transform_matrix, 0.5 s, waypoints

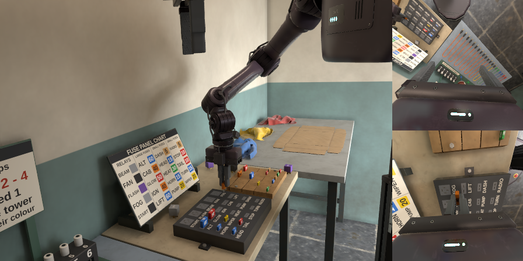R 359 -278 86, 0 0 -100, -80 61 0, 8. L 499 115 515, 0 0 -100, 0 100 0, 110. Base. Camera 578 645 498, -14 -96 -24, -99 16 -5
right matrix: -0.606 -0.796 0.000 0.359 -0.796 0.606 0.001 -0.278 -0.001 0.000 -1.000 0.086; gripper: 0.008
left matrix: -1.000 0.000 -0.002 0.499 0.000 1.000 0.002 0.115 0.002 0.002 -1.000 0.515; gripper: 0.110
base: 0.000 0.000 0.000

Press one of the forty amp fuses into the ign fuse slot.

right matrix: -0.606 -0.795 -0.001 0.398 -0.795 0.606 0.001 -0.199 0.000 0.001 -1.000 0.079; gripper: 0.000
left matrix: -1.000 0.000 -0.003 0.499 0.000 1.000 0.001 0.116 0.003 0.001 -1.000 0.515
